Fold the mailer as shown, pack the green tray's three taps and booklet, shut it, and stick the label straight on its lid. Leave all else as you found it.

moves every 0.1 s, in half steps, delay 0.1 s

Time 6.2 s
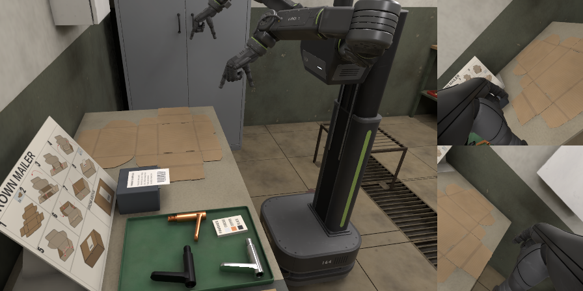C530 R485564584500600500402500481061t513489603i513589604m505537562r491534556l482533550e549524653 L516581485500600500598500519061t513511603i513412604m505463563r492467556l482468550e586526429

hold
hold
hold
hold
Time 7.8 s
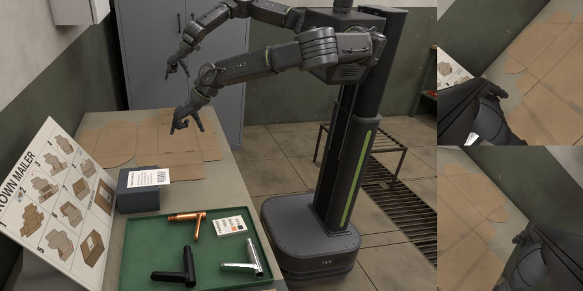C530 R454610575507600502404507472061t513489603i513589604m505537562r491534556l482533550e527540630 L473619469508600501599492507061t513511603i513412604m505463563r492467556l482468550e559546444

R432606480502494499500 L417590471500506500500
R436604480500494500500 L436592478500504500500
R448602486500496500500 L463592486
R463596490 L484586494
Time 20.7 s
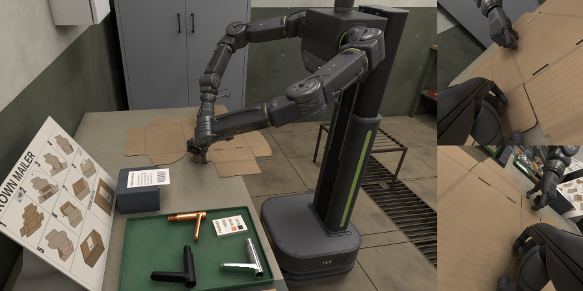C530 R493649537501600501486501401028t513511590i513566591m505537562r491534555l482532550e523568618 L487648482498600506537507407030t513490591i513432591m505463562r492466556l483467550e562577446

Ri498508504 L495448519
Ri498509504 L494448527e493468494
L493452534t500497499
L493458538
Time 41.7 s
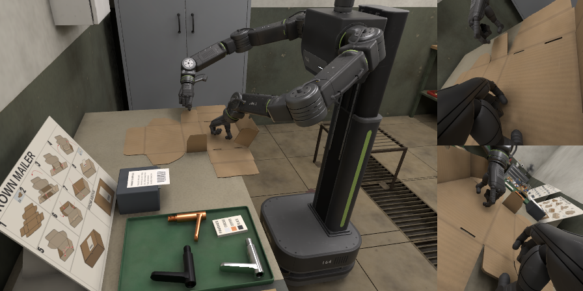C530 R471640565501597477501477403026t513513590i513568592m505537562r491534555l482532550e529576628 L505649522501600500583499444028t512489591i513433591m505463562r492466556l483467550e562582448

R501542493
R503522483t500499500
R505502476 Lt501502499
R505490472
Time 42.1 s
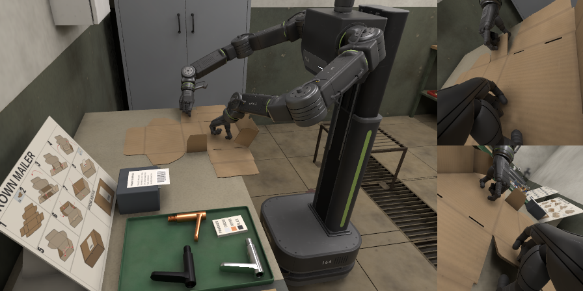C530 R471647564500597475501475403028t513511591i513568592m505537562r491534555l482532550e530582625 L505649522501600500583499444028t512489591i513433591m505463562r492466556l483467550e562582448

R500478470502504499500
R495468469504506498500 Lt501501500i498488503
R496456467509508500500e484462503
R500446461515508500500
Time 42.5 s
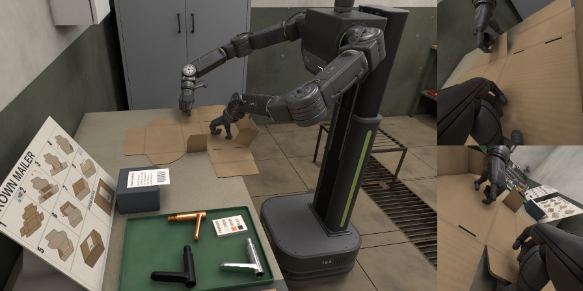C530 R471642559500597477499477403029t513511591i513568592m505537562r491534555l482532550e529580625 L505649522501600500583499444029t512489590i513433591m505463562r492466556l483467550e562582448

R504448450517506499500
R507456438519506498500
R510474428519506498500
R512490423520506500500
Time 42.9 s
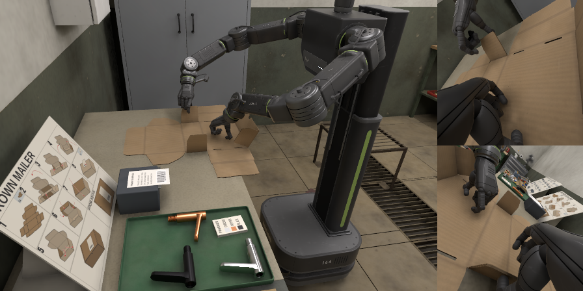C530 R472635550500599487495487401029t513510591i513568592m505537562r491534555l482532550e525571622 L505649522501600500583499444029t512489590i513433591m505463562r492466556l483467550e562582448

R513512424513506501500 Li498488503
R511528432506506499500e486500445 Lt501501500
R509542441502508499500t500501500 Lt502501500i498487503
R508550453
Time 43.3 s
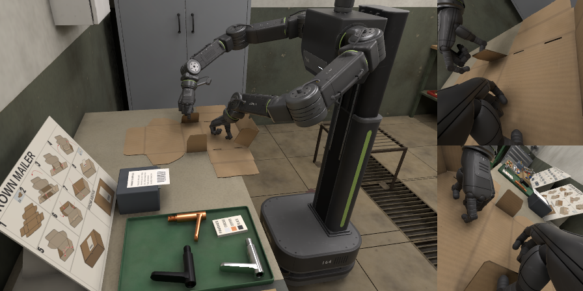C530 R474638538500600493491493401029t513511591i513568592m505537562r491534555l482532550e522570613 L505649522501600500583499444029t513489590i513432591m505463562r492466556l483467550e562582448

R506552464500506500500
R505546476t500501499
R502532486500504500500
hold
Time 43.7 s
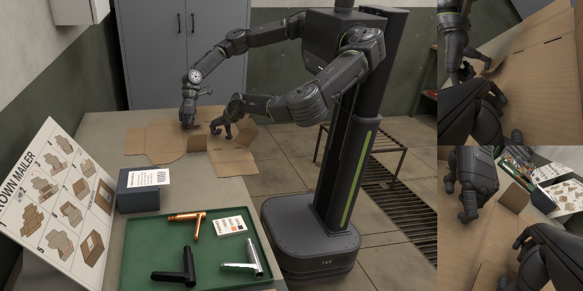C530 R475646533500600493488493401028t513512590i513568592m505537562r491534555l482532550e523575608 L505649522501600500583499444029t513489590i513432591m505463562r492466556l483467550e562582448

hold
Rt500499500
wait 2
Rt500499500
hold
R497502503
Li498488504
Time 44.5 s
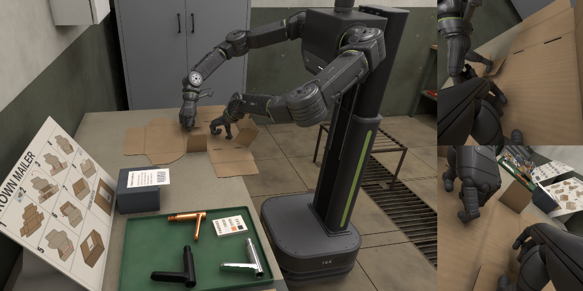C530 R475646532500600493488494401028t513511590i513568592m505537562r491534555l482532550e523575607 L505649522501600500583500444029t513489590i513432591m505463562r492466556l483467550e562582448

hold
hold
R497480517500494500500t500502500i500497500 L502516499
R490462533499486503500t501505500i501495500 L502518499
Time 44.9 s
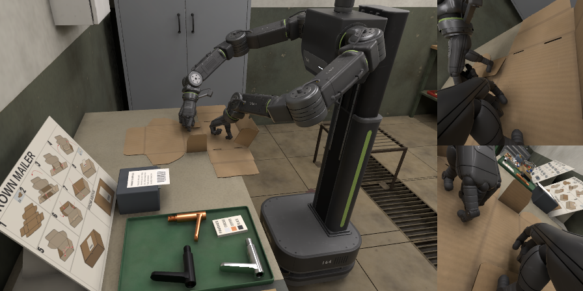C530 R475646533500600494488494401028t513511590i513567592m505537562r491534555l482532550e523575608 L505649522500600500583500444029t513489590i513432591m505463562r492466556l483467550e562582448

R486450548500480511500i501495500
R484456553502478519500t501504500i501495500 L502520499
R483468551504480529500 L502522499
R482480549505482535500i500498500e507478550
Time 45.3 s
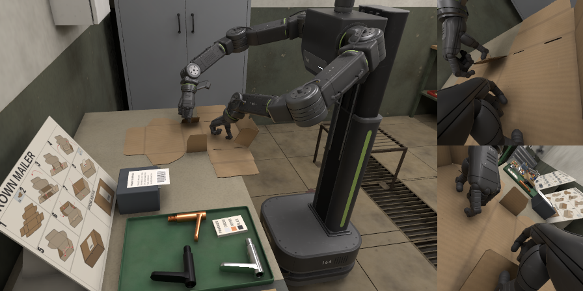C530 R472638541491599494500494400020t514516590i514561592m505537562r491534555l482532550e523572615 L505649522500600500583500444029t513489590i513432591m505463562r492466556l483467550e562582448

R483492545504484538500t500501500e507480545 L502524499
R483498545504484540500t500502500e512486547 Lt501501500
R483498545504486540500i500496499m500500499l500501499 L502526499
R484500542504486538500i500499500m500499500l500501500
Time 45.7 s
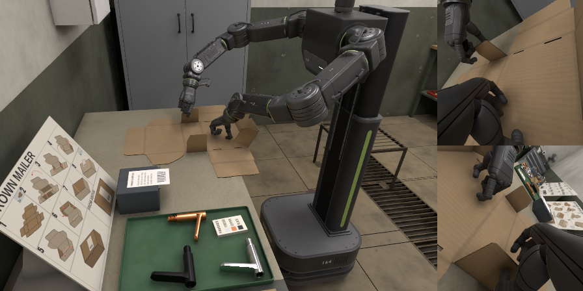C530 R469637548469595494511498401017t514518590i514559592m505537562r491534555l482532550e525569623 L505649522500600500583500444029t513489590i513432591m505463562r492466556l483467550e562582448

R489500529503490527500i500501500
Ri500502500
hold
Rm500501500
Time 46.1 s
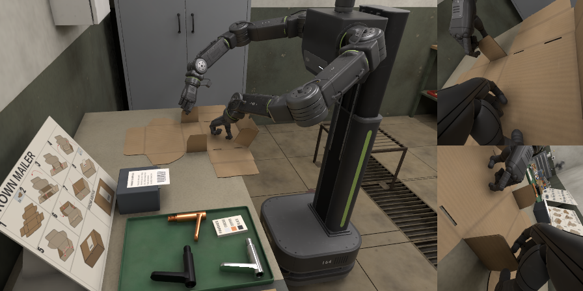C530 R467636552458591494515500401016t514519590i514560591m505536562r491534555l482533550e526569627 L505649522500600500583500444029t513489590i513432591m505463562r492466556l483467550e562582448

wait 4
R496502502
hold
hold
hold
R498502501t500503500i500497500 Lt500501500
Rt500505500i500495500
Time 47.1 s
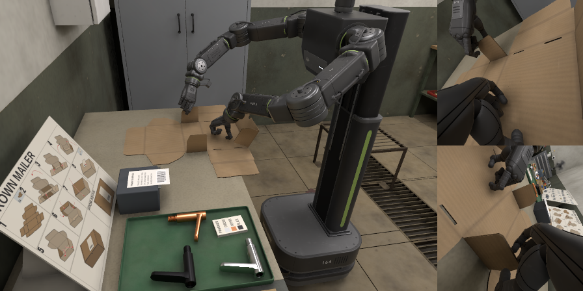C530 R467636552458591494515500401017t514519590i514560591m505537562r491534555l482533550e526569627 L505649522500600500583500444029t513489590i513432591m505463562r492466556l483467550e562582448

hold
Rt501503500i501495500
Ri501495500 Li498487503
Rt501502500i501495500
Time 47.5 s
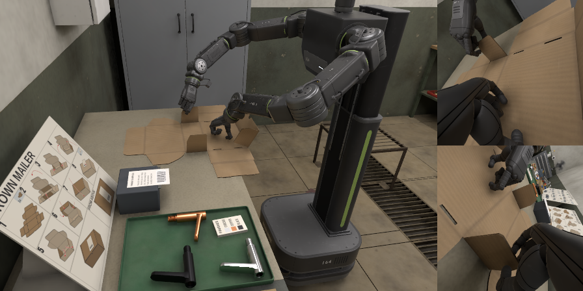C530 R467636552458591494515500401009t514524591i515554591m506537562r491534555l482533550e526569627 L505649522500600500583500444029t513489590i513432591m505463562r492466556l483467550e562582448

Rt500502500i500495500
Rt500503500i500495500
Rt500503500i501495500
Rt500503500i501495500
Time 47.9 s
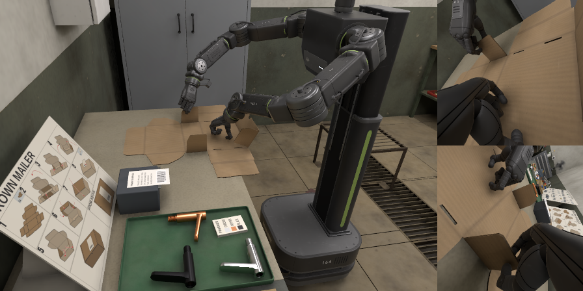C530 R467636552458591494515500401004t515526591i515548592m506537562r491534555l482533550e526569627 L505649522500600500583500444029t513489590i513432591m505463562r492466556l483467550e562582448

Rt500504500i501495500
Rt500504500i500497500 Li498488504
Rt500501499i500499499
Rt501507495i501494495m500499498r500500499l500500499
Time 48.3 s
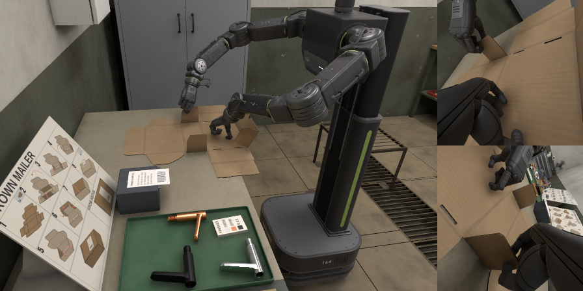C530 R467636552458591494515500401000t515529591i516543592m506537563r491534555l482533550e526569627 L505649522500600500583500444029t513489590i513432591m505463562r492466556l483467550e562582448

Rt502513492i503488491m500500497r500500497l500500498
Rt502517489i503486489l501500498
Rt502516490m500500497l501500498
Rt502518489i503485489r500500498l501501498
Rm500500497r500500498
R503498501r500500498l500500498
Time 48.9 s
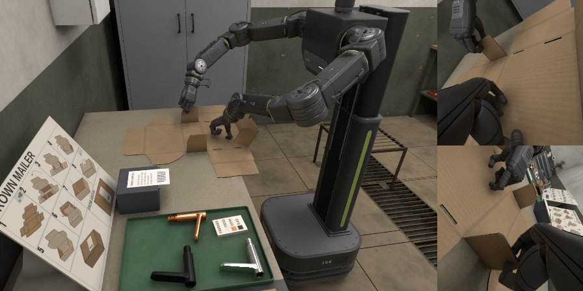C530 R467636552458591494515500401000t515530590i516542591m505538560r492534552l482534547e526569627 L505649522500600500583500444029t513489590i513432591m505463562r492466556l483467550e562582448

R510492502i503485488m500500497r500500498l500500498
R520484506 Lt501501501
R530480509m500500498r500501498l500500498
R537478510
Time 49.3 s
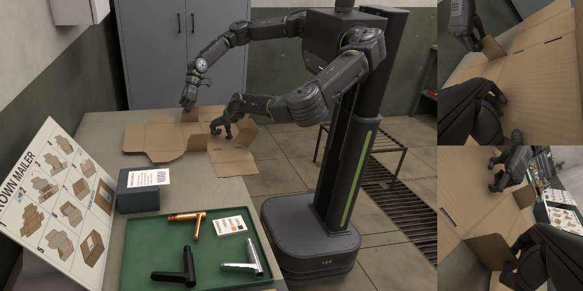C530 R468635552458591494515500401000t515531591i516542591m506538556r492534550l482534545e526568628 L505649522500600500583500444029t513489590i513432591m505463562r492466556l483467550e562582448

R544480511m500500498l500501498e509468531
R551482512e514468536 Lt500501500i499488504
R555488511m500500498r500501499e511466530
R557494510499502498500e514468531
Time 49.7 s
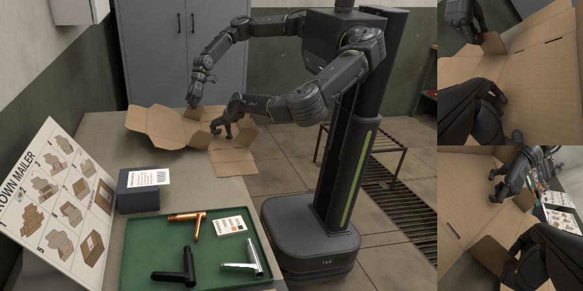C530 R475632554458591494515500401000t514531591i516542592m506538554r492534548l482535543e528563634 L505649522501600500583499444029t513489591i513432591m505463562r492466556l483467550e562582448

R559502509501506497500e510474522 Li498488504
R557510505501514497500 Lt500500501
R557518501501522497500
R552524494501530497500
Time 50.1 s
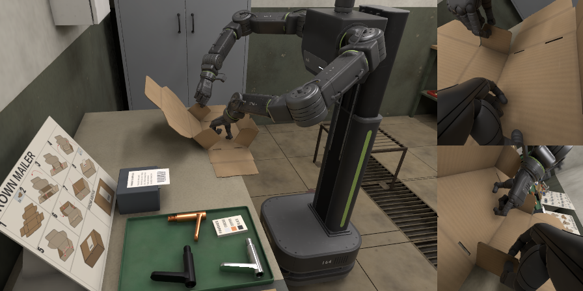C530 R485631555458591496510500401000t514531591i516542592m506538553r492535547l482535543e530558638 L505649522501600500583500444029t513489591i513432591m505463562r492466556l483467550e562582448

R546528491500536500500
R532528488500542500500
R520530487500544500500
R510530487500536500500
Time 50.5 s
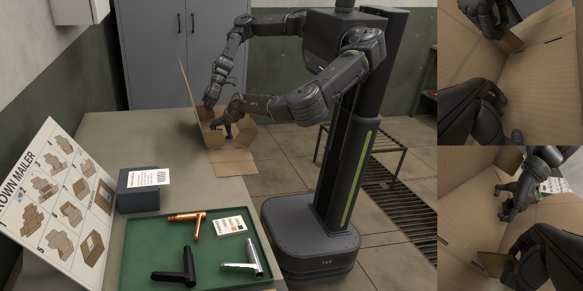C530 R493634554458591505490501400000t513531590i516542592m506538553r492535547l482535543e533567640 L506649522500600500583500444029t513489591i513432591m505463562r492466556l483467550e562582448

R503532492500524500500 Lt500501500i498489504
R499530498
hold
hold
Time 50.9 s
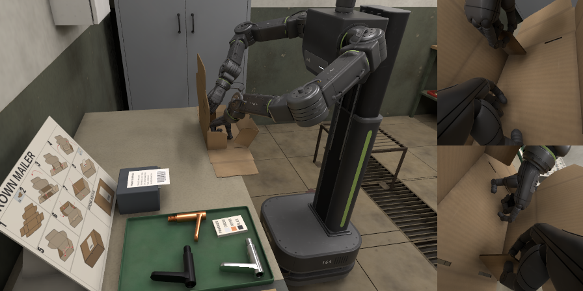C530 R495637552459590510477500403000t514530590i516542591m506538553r492535547l482535543e533572639 L506649522500600500583500444028t512488590i513431591m505463562r492466556l483467550e562583448

hold
L499490498t500505502i498486505
L497454499t502512508i499480509
L496418500t501515512i500478511e489450485
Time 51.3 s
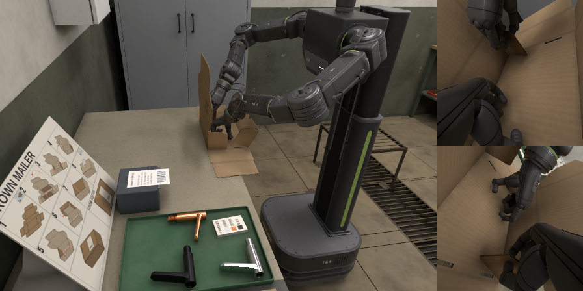C530 R495638552459590510477500403000t514530589i517542590m506538553r492535547l482535543e533573639 L506648522501600500583499444033t513491592i512427594m505463562r492466556l483467550e562581448

L496396502t500514510i503489506e488438483
L503388497t501511505i502499503
L509392485501498502500t500507501
L518416453502488504500t499503500i499502501
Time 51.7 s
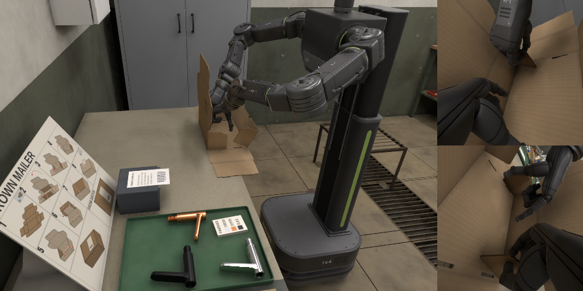C530 R494638552459591510477500403000t514530589i517542590m506538553r492535547l482535543e533572639 L505632521501600499583498444060t514509604i514409603m505463562r492466556l483467550e561572444

L530444419503478507500
L539472391504470509500
L547490379505466511500e609490419
L554504380506464515500e620494425
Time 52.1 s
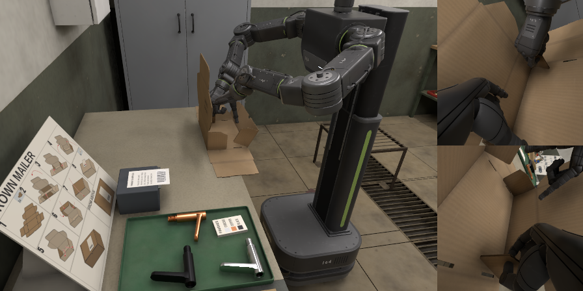C530 R494638552459591510477500403000t514530589i517542590m506538553r492535547l482535543e533572639 L510622508497600501589503455061t513511603i513411604m505463562r492466556l483467550e575568432

L561518386506464519500
L571534403506466524500
L580548419506470528500
L586562438506472533500
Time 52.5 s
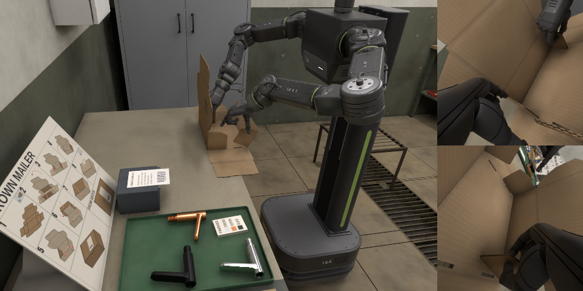C530 R494638552459591510477500403000t514530589i517542590m506538553r492535547l482535543e533572639 L520625489485599503595516474061t513511603i513411604m505463562r492466556l483467550e597570422

L590570451505476537500
L591574460504478540500
L593574463504478540500
L594574465504478540500
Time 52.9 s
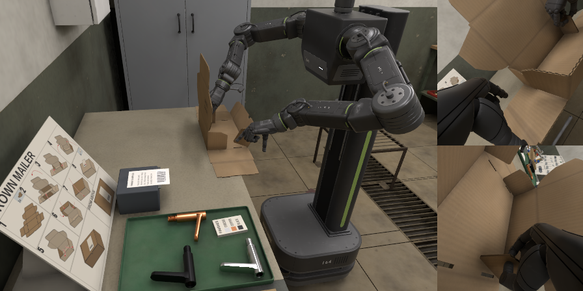C530 R494638552459591510477500403000t514530589i517542590m506538553r492535547l482535543e533572639 L535637480464593502593536489061t513511603i513411604m505463562r492466556l483467550e613573421

L589570469505480537500
L564550481504486529500
L534526492
hold
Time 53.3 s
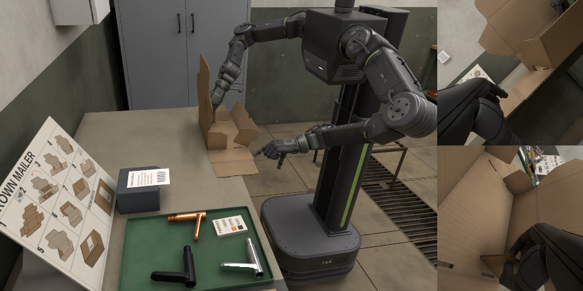C530 R494638552459591510477500403000t514530589i517542590m506538553r492535547l482535543e533572639 L548647475447585500585553500061t513511603i513411604m505463562r492466556l483467550e619578422

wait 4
L499498503
hold
hold
L499500503
hold
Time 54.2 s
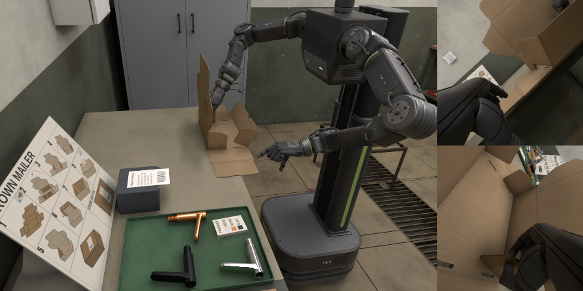C530 R494638552459591510477500403000t514530589i517542590m506538553r492535547l482535543e533572639 L548647475445584499584555501061t513511603i513411604m505463562r492466556l483467550e619578422

hold
Lt500501500i500499500m500500501
Lt500506498i501493497m499497511r500501504l500500501
Lt498513493i503487493m498479529r498492525l500500512
Lt499517489i504482488m498445531r496463540l497483534
Lt500515488i504484488m499433516r495435531l493448533
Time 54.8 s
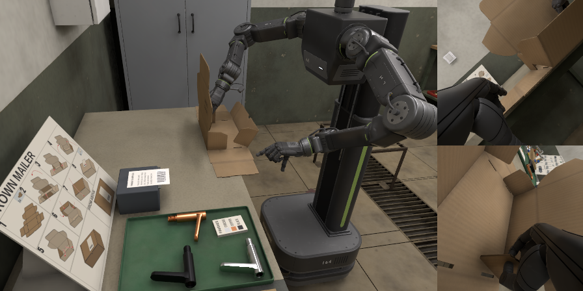C530 R494638552459591510477500403000t514530589i517542590m506538553r492535547l482535543e533572639 L548647475445584499584555501081t512523597i515400599m503443592r490458582l482467566e619578422

Lm500451500r498435508l491431509
Lr501462494l493446487
Lm500490496r503485494l498475482
Lr502491495l501492491
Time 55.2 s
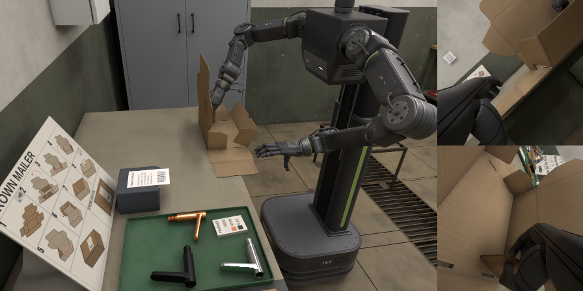C530 R494638552459591510477500403000t514530589i517542590m506538553r492535547l482535543e533572639 L548647475445584499584555501081t512531589i518390590m503393592r488396591l473398574e619578422

L504514498501502506500l501497496
L514540492500508520500l501499500e493524510
L521566488501512532500
L523580488502516539500l500499500
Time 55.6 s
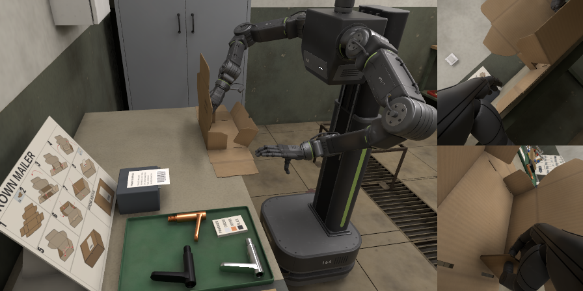C530 R494638552459591510477500403000t514530589i517542590m506538553r492535547l482535543e533572639 L550652474438579501579562498081t512531589i518390590m503389591r490389588l474395570e618581424

L515584489504516540500
L501584488504518538500
L484572489503516531500e484576544
L465550489503512521500
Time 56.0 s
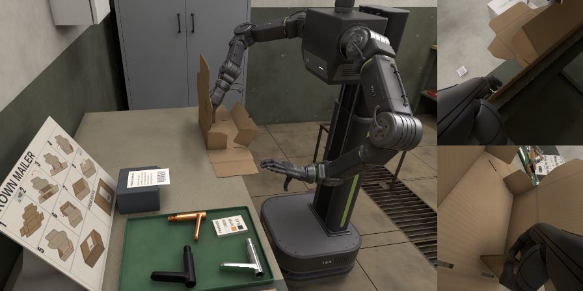C530 R494638552459591510477500403000t514530589i517542590m506538553r492535547l482535543e533572639 L551664472424564509564577493081t512531589i518390590m503389591r490389588l475396571e616591428

L449526488501508513500
L440510487501504506500
L448502490
L467500495
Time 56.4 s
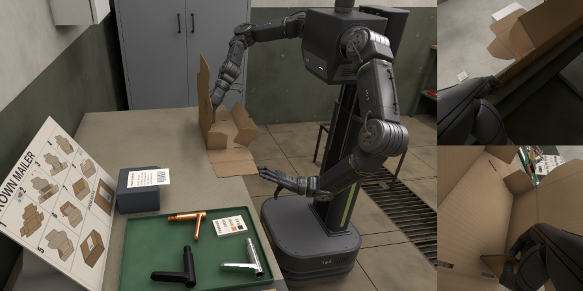C530 R494638552459591510477500403000t514530589i517542590m506538553r492535547l482535543e533572639 L541669470419557513557582491081t512531589i518390590m503389591r490389588l475396571e612599433

hold
hold
hold
L500466500t500498503i500503503m500504503r500503502l501503504
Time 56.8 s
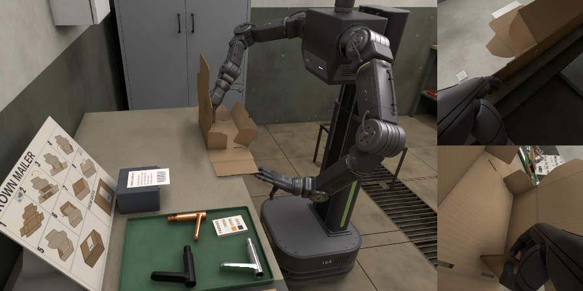C530 R494638552459591510477500403000t514530589i517542590m506538553r492535547l482535543e533572639 L540669470419558513557582491081t512531589i518390590m503389591r490389588l475396571e611599433

L497434499499502498500t500492507i500509507m500509507r500509507l502508508
L494406501499502494500t500489508i500513509m500513509r500512509l502511510
R497512503 L491400504498502490500t500490507i500514509m500512509r500512508l501511509
R495508504 L487400515498498486500i500512508m500512507r500512508l500509506
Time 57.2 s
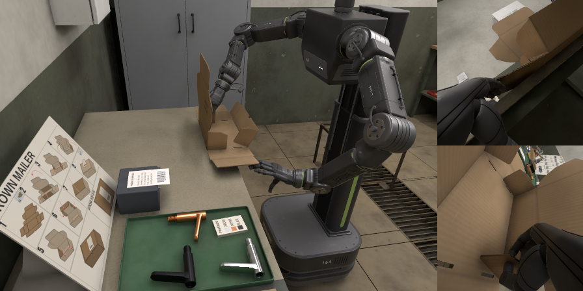C530 R494638552459591510477500403000t514530589i517542590m506538553r492535547l482535543e533572639 L539657470421560513560580490081t512521597i518402599m503402601r490401596l477409584e614589427

R495504502 L486402524499494483500t500496502i500511506m500511504r500511506
R493498503 L486408537512494482500t500495502i500506503m500506502r500504503
R492492501 L488418547524494481500t500494504i500504502m500503501r500505501
R495492502 L489430555536496482500t500492504
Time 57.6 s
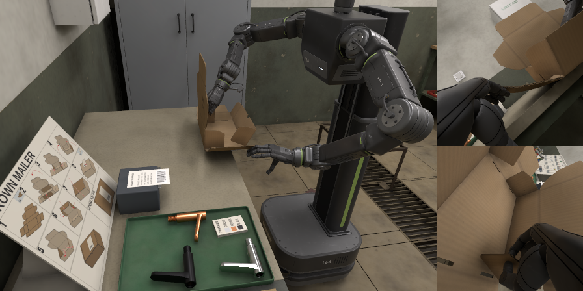C530 R493637552459591510477501403000t514530590i516542591m506538553r492535547l482535543e533572639 L537643473427567512567574494081t512516600i518412604m503413605r490409602l477416588e617581423

L490438557540498482500t500498501i500502501
L491444559545498482500t500496500i500503501m501502500
L493448558544496485500t500496501i501503501
L497460558542488490500t500498501i501497499m500499500e479518507
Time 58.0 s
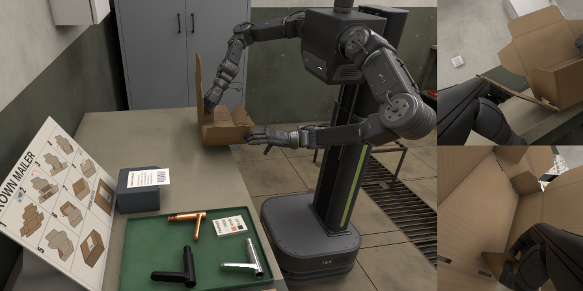C530 R492636552459591510477501403000t514530590i516542591m506538553r492535547l482535543e533571639 L535633483434570527575565513081t512511602i517416606m503414605r490413602l477416588e617577422

L504474557539478498500t500499501
L508488558534468503500i501494498
L508496558529464507500i502494498
L501498561523460507500
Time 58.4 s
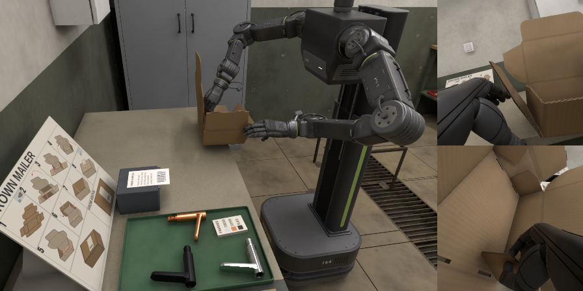C530 R492636552459591510477501403000t514530590i516542591m506538553r492535547l482535543e533571639 L535628494430563533571559539081t512509604i517415605m503413605r490413602l477416588e613587426

L494498560516458506500i502495498e475614572
L491498543508468503500e484588562
hold
Li502496499
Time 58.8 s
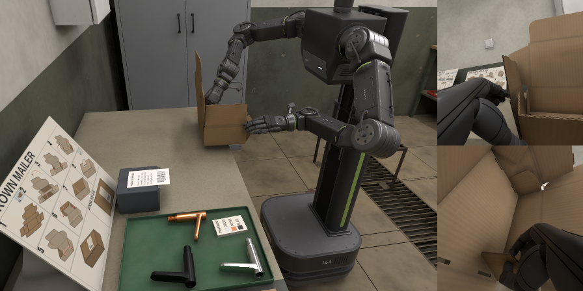C530 R492636553459591510477501403000t514530590i516542591m506538553r492535547l482535543e533571639 L534628501423559523561557556081t512509604i517413605m503413605r490413602l477416588e609600434

hold
L503500501
Li501498499
hold
R503504501 Li500500499
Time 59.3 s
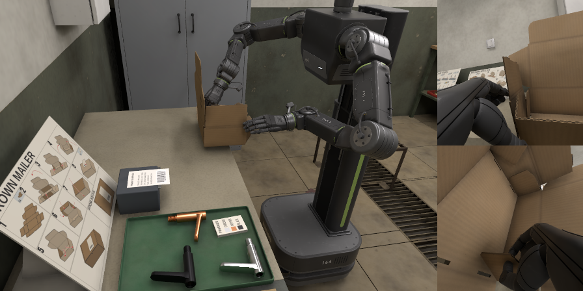C530 R492636552459591510477501403000t514530590i516542591m506538553r492535547l482535543e533571639 L534628501423559522560557556081t512509604i518411604m503413605r490413602l477416588e609602436

R504514500
R507522501 L487494499496502502500
R506528504 L458484494490506502500e496502502
R504528505 L444480496481512502500e501502502
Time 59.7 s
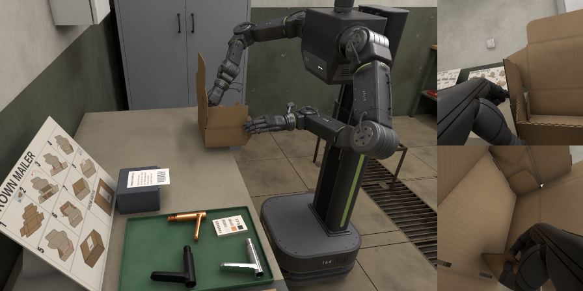C530 R493637552459591510477500403000t514530590i516542591m506538553r492535547l482535543e533572639 L533628501423559522560558556081t512509604i517414605m503413605r490413602l477415588e609602436

R503526503 L451482502474520501500i502496498e500496496
L470490511468526497500t500499501
L485496515464530494500i502495498
L493498518465532489500t501500500i501497499
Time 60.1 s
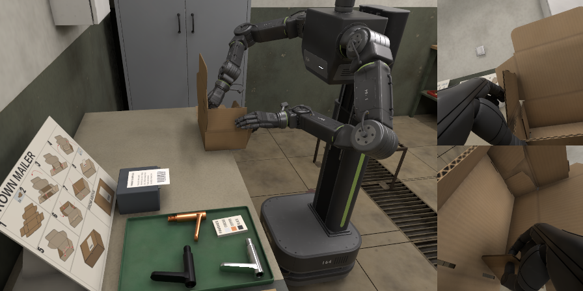C530 R493638552458590510477500403000t512530589i516542591m506538552r492535547l482535543e533573638 L526625502425563522566564539081t512511603i517414605m503413605r490413602l477415587e608600435

L495500519466532487500t500495502i501502501m500501500r500505500l499502501
L496500521467532484500t500492502i501503501m500502500r500503500l499500500
L497502523466530482500t500494502i502504501r500505500l500502501
R500520504 L497502523466528478500i502505501m500503500r500504500l500502501
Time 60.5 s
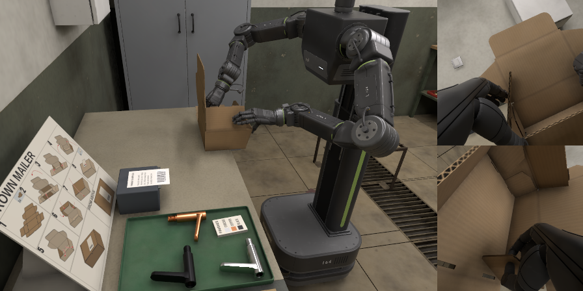C530 R493638552459590510477500403000t512530589i516542591m506538551r492535547l482535543e533573638 L526625504434572521575564514080t513506605i515414605m503414605r490416602l477418589e606596432

L497504523467526475500i503504501r500505500
L500504520472522477500t500499500l500502501
L500504515
L501504508492508492500t500502499i503499500m500497500r500492500l500494497
